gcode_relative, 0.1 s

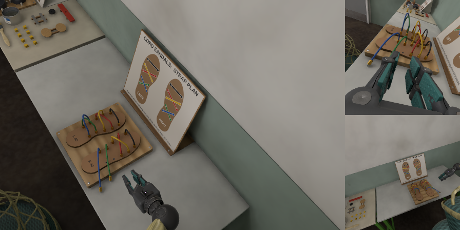R 646 -312 127, -4 90 -44, 100 5 0, 25. Base. Camera 456 -715 1206, 37 43 -82, 83 -55 8

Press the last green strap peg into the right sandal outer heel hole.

G91 G1 X-13.5 Y-12.4 Z-2.9 A-0.7 B-0.1 C-0.5 S34.6
